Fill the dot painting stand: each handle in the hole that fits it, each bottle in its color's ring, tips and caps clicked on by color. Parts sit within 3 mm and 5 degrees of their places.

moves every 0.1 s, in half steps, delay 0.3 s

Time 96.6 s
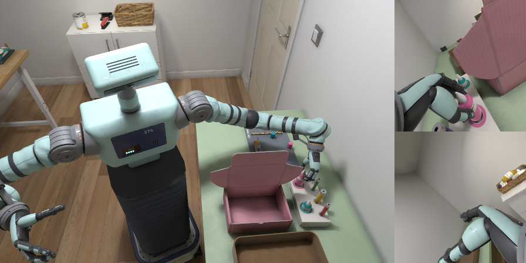C546 R420636308599490511511502401081t513490603i518589604m503590605e317673359 L605726402473596490487506599025t513485605i520447605m505448605e555702464

hold
L500504498
L498512498
L498514500
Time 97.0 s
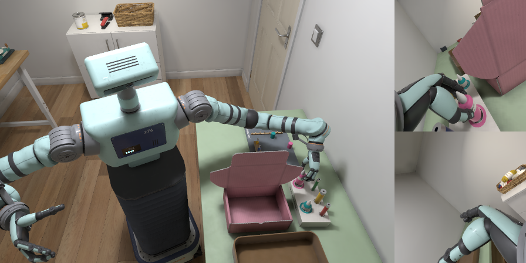C546 R420636308599490511511502401081t513490603i518589604m503590605e317673359 L605726402474596491487506599026t513485605i521446606m505447605e555702464

L500514500
L498516500
L498520502
L498522502
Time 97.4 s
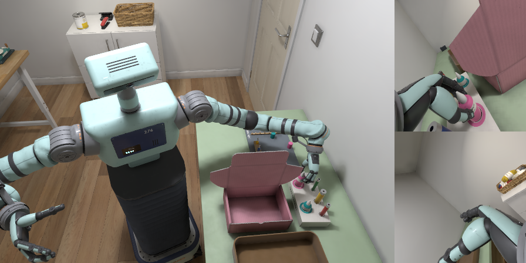C546 R420636308599490511511502401081t513490603i518589604m503590605e317673359 L605729401474596491487506599026t513485605i521446606m505447605e554703463

L498520502
L498514502
L500508502
L500504502
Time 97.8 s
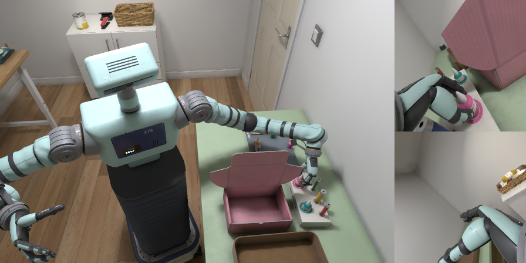C546 R420636308599490511511502401081t513490603i518589604m503590605e317673359 L605735401474596490487506599026t513485605i521446606m505447605e553706461

hold
hold
Lt501493499i499503499m500503499
Lt501500500i500501500m500501500
L498500500t500501500i500499500m500499500
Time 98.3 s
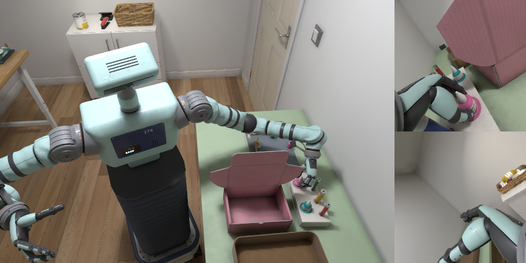C546 R420636308599490511511502401081t513490603i518589604m503590605e317673359 L605736401474596491487506599026t513485605i521446606m505447605e552706461

Lt500502500i500498500m500498500
Lt500502500i500497500m500497500
Lt500502500i500497500m500497500
Lt500506500i500488500m500489500
Lt500509500i500485500m500485500
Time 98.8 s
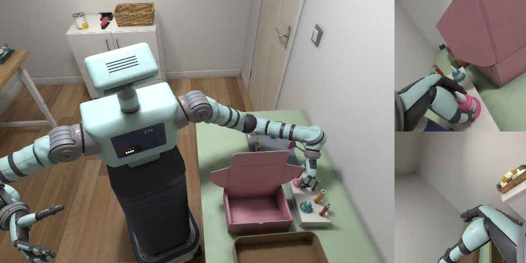C546 R420636308599490511511502401081t513490603i518589604m503590605e317673359 L605737401474596491487506599030t513487605i521445606m505446605e552706461

Lt500506500
Lt500502500i499494499
Lt500498500
Lm500499500
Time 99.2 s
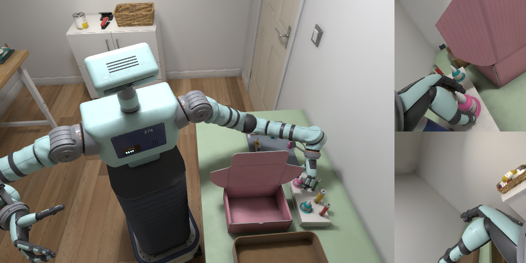C546 R420636308599490511511502401081t513490603i518589604m503590605e317673359 L605737401474596491487506599048t513494605i521433606m505434606e552706461

L500496502
hold
L498482502
L498458502
L497444516502496498500
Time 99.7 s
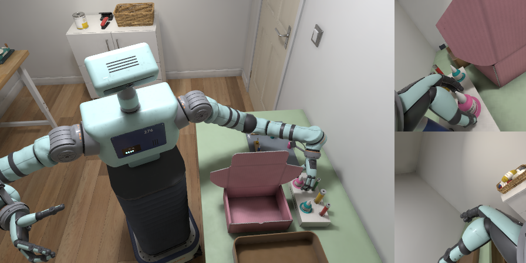C546 R420636308599490511511502401081t513490603i518589604m503590605e317673359 L606737401474596491487506599051t513493605i520429605m505429605e552706461

L491440535504488494500e493482544
L488454557507480492500e478492557
L487480571511474491500e463502564
L484496577511472489500e453508565
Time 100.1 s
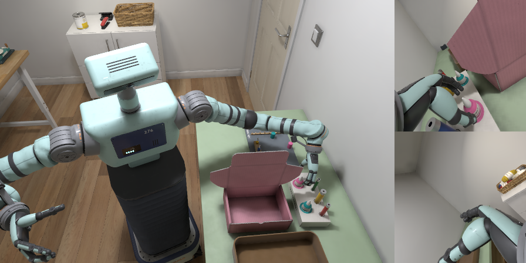C546 R420636308599490511511502401081t513490603i518589604m503590605e317673359 L605726405477597491483505598051t513493605i520429605m505429605e552702467

L484502577511470487500e450510559
L486506577513470489500e446512552
L487506575513470489500
L487506575513470487500
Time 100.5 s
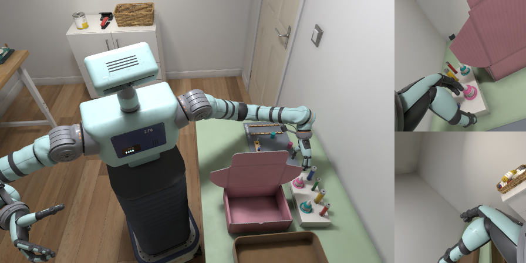C546 R420636308599490511511502401081t513490603i518589604m503590605e317673359 L603724419486599494465500594051t513493605i520429605m505429605e545703478

L487506575513470487500
L487506575513470489500e444512530
L487506575513470489500e444514524
L487506575513470487500e444514520
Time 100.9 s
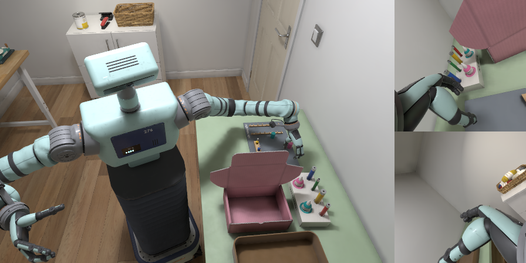C546 R420636308599490511511502401081t513490603i518589604m503590605e317673359 L600726438497600503441496581051t513493605i520429605m505429605e530706491

L487508575513470487500e445514516
L487508575513470487500e447514510
L489510575513470487500e447514506
L489514573511472489500e450516502
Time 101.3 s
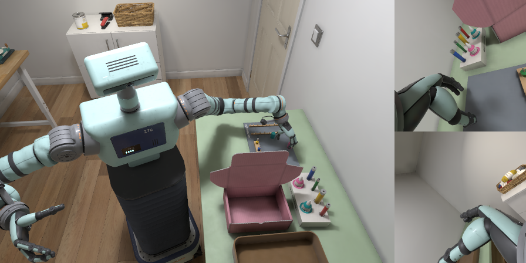C546 R420636308599490511511502401081t513490603i518589604m503590605e317673359 L597728453504599511425496566051t513493605i520429605m505429605e520709494

L487516569511474491500e452518497
L488516561511478491500
L492518550509484493500
L496514534504490496500
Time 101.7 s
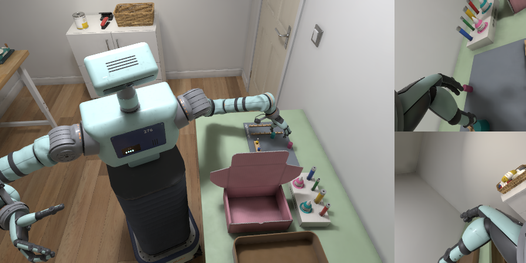C546 R420636308599490511511502401081t513490603i518589604m503590605e317673359 L595731470510597521412498548051t513493605i520429605m505429605e508712496

hold
L500500502
hold
hold
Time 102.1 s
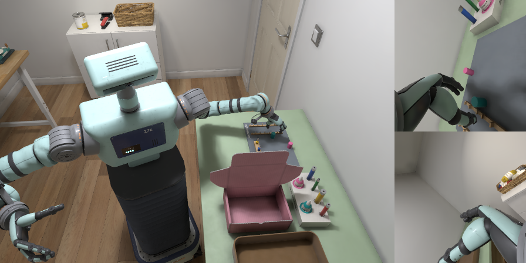C546 R420636308599490511511502401081t513490603i518589604m503590605e317673359 L593734480511596527408500538051t513493605i520429605m505429605e501715495

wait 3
L502498498
hold
L500498500
hold
L500500500t500499500i500503500m500503500
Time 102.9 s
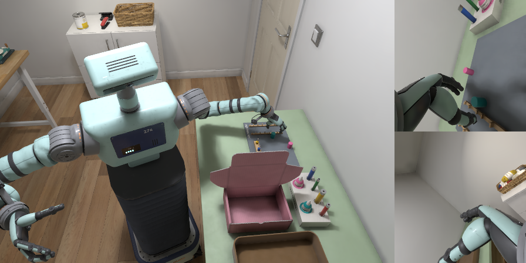C546 R420636308599490511511502401081t513490603i518589604m503590605e317673359 L593735479511596527408500538051t513493605i520429605m505429605e501715495

L500510500t500496500i500505500m500505500
L500522500i500505500m500505500
L500526500i500505500m500505500
L500526500t500496500i500505500m500505500
L500522500t500496500i500505500m500505500
L500516500t500496500i500505500m500505500
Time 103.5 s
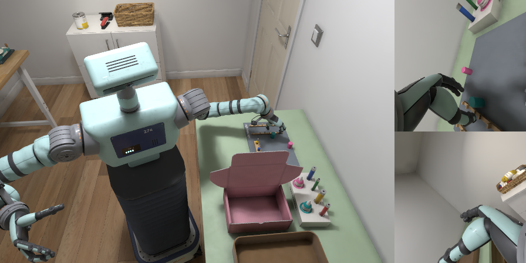C546 R420636308599490511511502401081t513490603i518589604m503590605e317673359 L593738479511596527408500538044t513490605i520434605m505434605e500717493

L498510500t500495500i500505500m500505500
L500504500t500495500i500505500m500505500
Lt500494500i500505500m500505500
Lt500494500i500505500m500505500
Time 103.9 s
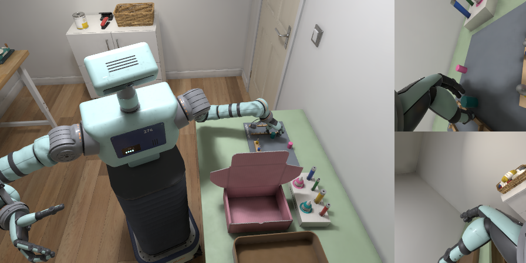C546 R420636308599490511511502401081t513490603i518589604m503590605e317673359 L593743479511596527408500538034t513486605i520440605m505439605e498718491

Lt500494500i500505500m500505500
Lt500494500i500505500m500506500
Lt500494500i500505500m500506500
Lt500498499i500502500m500501499
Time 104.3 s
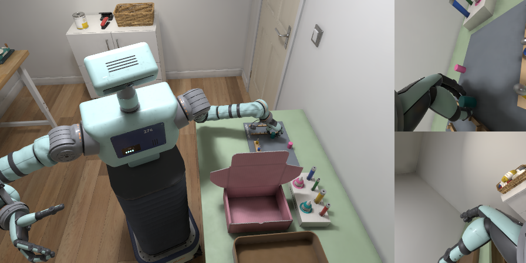C546 R420636308599490511511502401081t513490603i518589604m503590605e317673359 L593744479511596527408500538022t513480605i520445605m505445606e498718491

L500492502t500490497i499503499m500504498
L500484502t501481494i499507497m500507496
L500474500t502476491i498510496m499510495e506496502
L500468500t502478492m499511495
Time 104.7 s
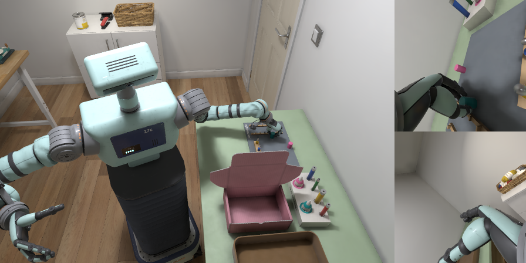C546 R420636308599490511511502401081t513490603i518589604m503590605e317673359 L593743479511596527408500538017t513478605i520449606m505449606e498718491

L500466500t502478492i498511496
L498470500m500511495
L500482500
L500494500
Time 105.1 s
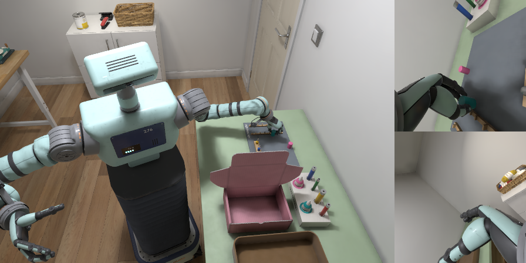C546 R420636308599490511511502401081t513490603i518589604m503590605e317673359 L593738479511596527408500538014t513475604i520448605m505449605e500716493

hold
hold
L502468502500504500500
L504436502500510500500
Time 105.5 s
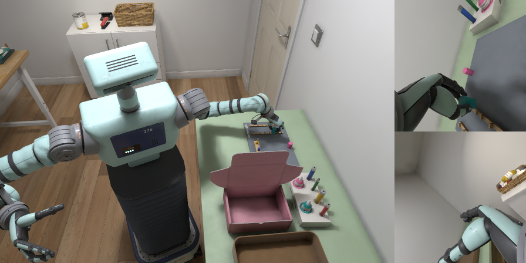C546 R420636308599490511511502401081t513490603i518589604m503590605e317673359 L593735479511596527408500538014t513475604i520449605m505449605e501715494

L502414500500514502500e529448542
L502400496500518502500e535436545
L504400478500524502500e539432541
L505410458498530502500e544436529
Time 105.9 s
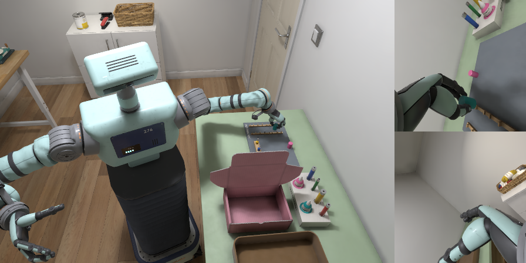C546 R420636308599490511511502401081t513490603i518589604m503590605e317673359 L594726479512596526410500543014t513475604i520449605m505449605e503711498

L506436438498534502500e547452513
L508458422498538502500e550464502
L508472414498538504500e557476490
L508480412498536504500e557484482
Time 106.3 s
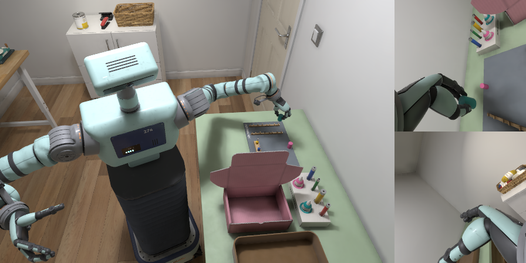C546 R420636308599490511511502401081t513490603i518589604m503590605e317673359 L594706472516596523420499560014t513475604i520449605m505449605e511697506

L506482410498538502500e558486478
L506482410498538502500e558486474
L506484412498536502500e558486470
L506482412498536502500e561482464
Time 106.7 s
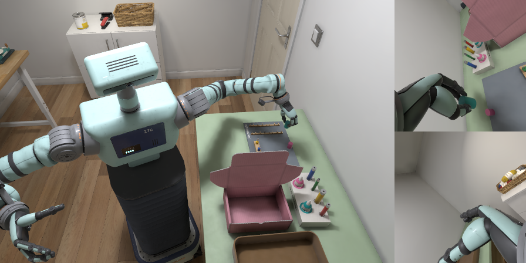C546 R420636308599490511511502401081t513490603i518589604m503590605e317673359 L597700450520597517443498582014t513475604i520449605m505449605e526690504

L506482412498538504500e561482460
L506482412498538502500e559482456
L508482412498536502500e558480452
L508480412496536502500e558478444
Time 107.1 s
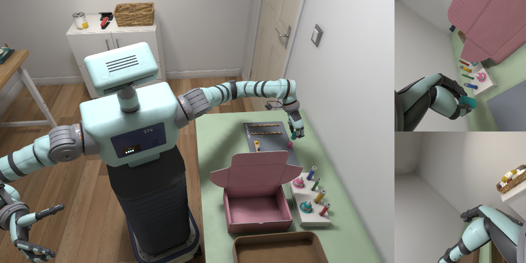C546 R420636308599490511511502401081t513490603i518589604m503590605e317673359 L598697433522597511465497594014t513475604i520449605m505449605e537687498

L508480412496536502500
L508482412498536502500
L508482414498536502500
L506482414496538502500
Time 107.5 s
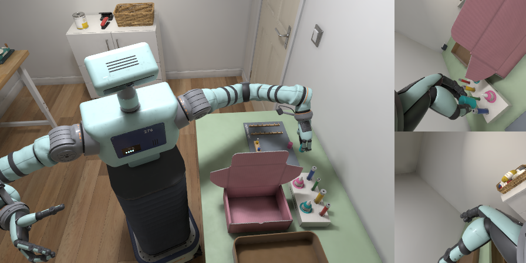C546 R420636308599490511511502401081t513490603i518589604m503590605e317673359 L601693410521598503497498600014t513475604i520449605m505449605e553680484

L506486414496538502500
L508492418498536502500e536476422
L507506428498536502500
L506526438496536502500
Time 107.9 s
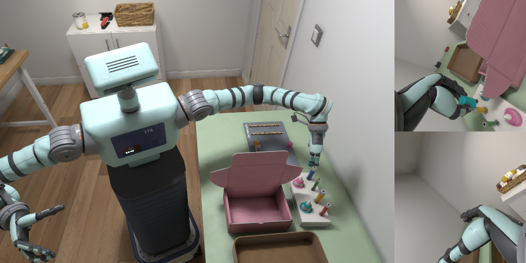C546 R420636308599490511511502401081t513490603i518589604m503590605e317673359 L602691393519598497522499598014t513475604i520449605m505449605e561674474

L505550454496534502500
L502570470496532502500
L499580486498526500500
L498578498498522500500
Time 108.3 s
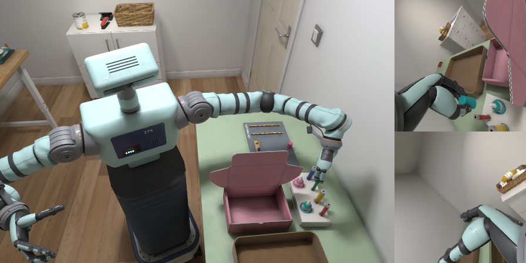C546 R420636308599490511511502401081t513490603i518589604m503590605e317673359 L605697377515598491550500586014t513475604i520449605m505449605e568673454

L498570502498518500500
L498556502500514500500
L498530502
L498506500500502500500
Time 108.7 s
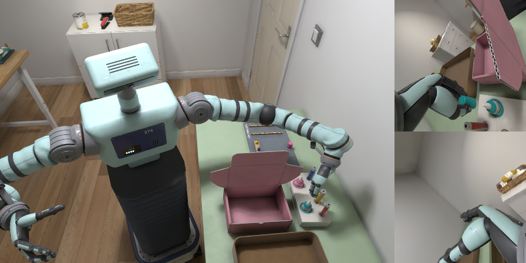C546 R420636308599490511511502401081t513490603i518589604m503590605e317673359 L605714375512598486565502576014t513475604i520449605m505449605e567683448

L498496502
hold
L498498502t503476491i498513495m499512495
L498506500t503475490i498514495m499513494
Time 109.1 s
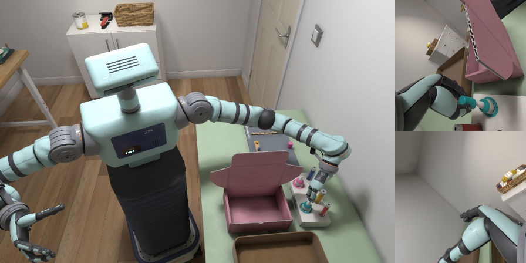C546 R420636308599490511511502401081t513490603i518589604m503590605e317673359 L605718374511598486568502574014t513475604i520449605m505449605e567685446

L498516500t503474489i498514494
L498522502
L498524502
L498520502
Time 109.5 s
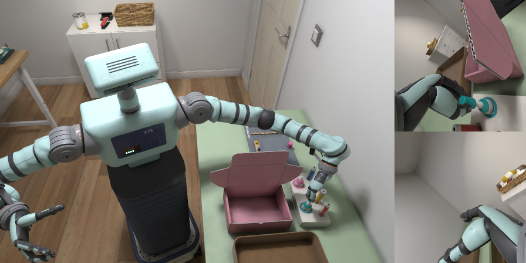C546 R420636308599490511511502401081t513490603i518589604m503590605e317673359 L605720374512598486568502574013t513475604i520449605m505449605e567685446

L498518502
L498520502
L498518502
L498516502
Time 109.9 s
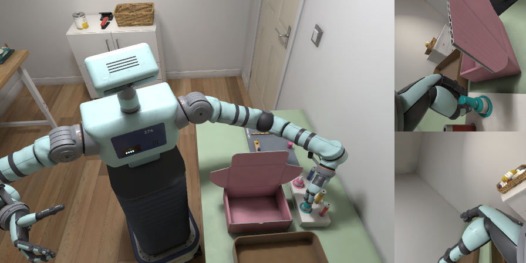C546 R420636308599490511511502401081t513490603i518589604m503590605e317673359 L605725375512598486568502574013t513475604i521449605m505449605e566688446

L500520502
L502520502
L502514502
L502506502t503473489i497511496
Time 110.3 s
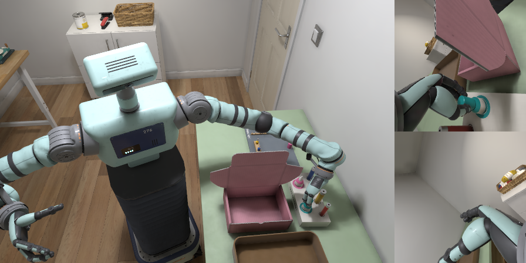C546 R419636308599490511511502401081t513490603i518589604m503590605e317673359 L604728374512598486568502574013t512475604i521450604m505450605e565690445

L502498502
L502490502
L500486502
hold
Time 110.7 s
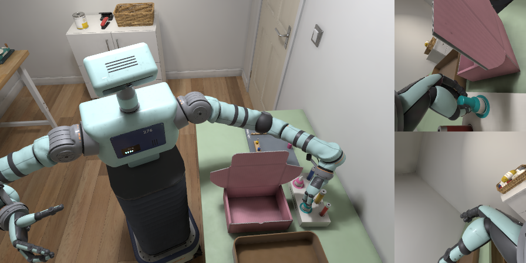C546 R419636308599490511511502401081t513490603i518589604m503590605e317673359 L604728374512598486568502574013t512475604i520450605m504450605e565690445

L498492504
hold
hold
hold
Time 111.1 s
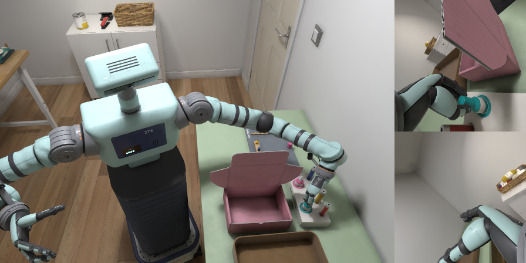C546 R420636308599490511511502401081t513490603i518589604m503590605e317673359 L605726374512598486568502574013t512475604i520449605m504449605e566689446

hold
L498496502
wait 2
L498496502
L498498502t501486496i499506498m500507497
L498502502t500501500i500501500m500501500
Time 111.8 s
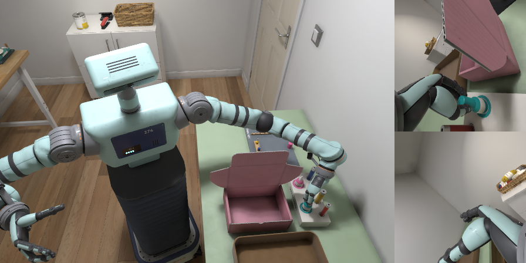C546 R420636308599490511511502401081t513490603i518589604m503590605e317673359 L604726375512598486568502574013t512475604i520449605m504449605e566689446

L498502502i500499500m500499500
Lt500501500i500498500m500498500
L498480502500498500500t500501500i500497500m500497500
L498452502500494502500t500502500i500497500m500497500
L498430502498486504500t500507500i500491500m500491500
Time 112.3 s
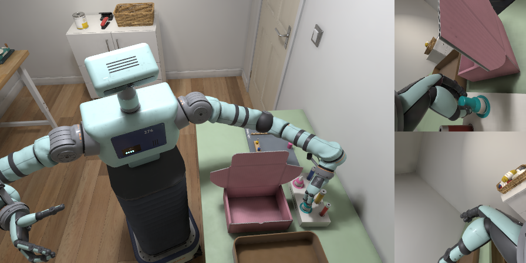C546 R420636308599490511511502401081t513490603i518589604m503590605e317673359 L604727375511598486568502574017t512478605i520448605m504448605e565689446

L500416506496474504500t500512500i500486500m500487500
L499424512494468506500t500513500i500485500m501485500
L500450522493466508500
L502472530493464508500
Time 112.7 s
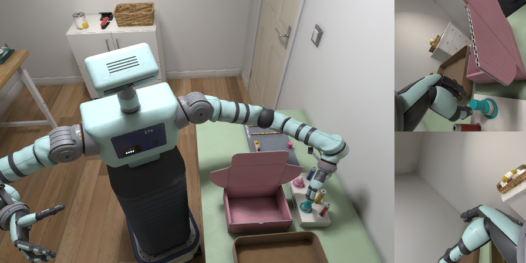C546 R420636308599490511511502401081t513490603i518589604m503590605e317673359 L604713375511598486558505581031t512483605i520440605m504439605e567683451

L502486534493464508500
L501492538495464508500
L503498540495464508500e479514547
L503502540494464506500
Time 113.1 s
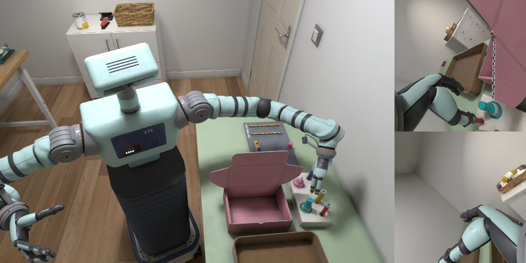C546 R420636308599490511511502401081t513490603i518589604m503590605e317673359 L605706380510598485537511592050t512492605i520430605m505430605e566680459

L501506540494466506500
L501508542495466508500
L503508542495464508500
L501508540496464506500
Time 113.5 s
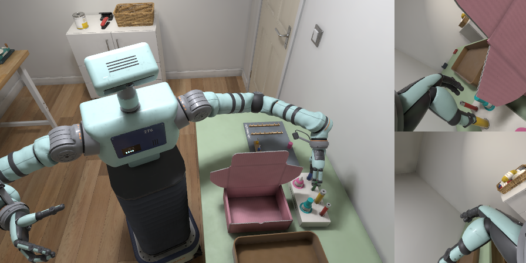C546 R420636308599490511511502401081t513490603i518589604m503590605e317673359 L605707388510598483510516598050t512492605i520430605m505429605e560683470

L501508542496466506500
L501508542493466508500
L503506542493464508500
L503506542496464506500
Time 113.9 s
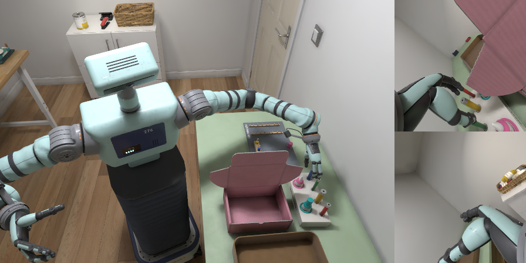C546 R420636308599490511511502401081t513490603i518589604m503590605e317673359 L606709397509598482482520596050t512492605i520430605m505429605e554686480

L501508542496464506500
L501508542495464508500
L501508542495466508500
L501508540496466506500e468516522
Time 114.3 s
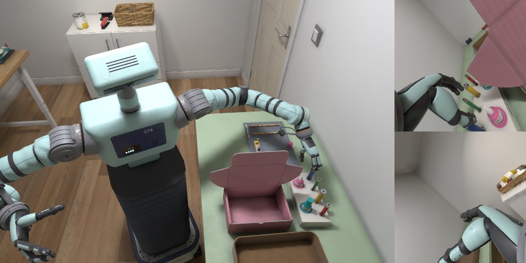C546 R420636308599490511511502401081t513490603i518589604m503590605e317673359 L607711406510597480455522586050t512492605i520430605m505429605e547688488

L503508540494464506500
L503508542494464506500
L503508542495464508500
L503506542495464508500
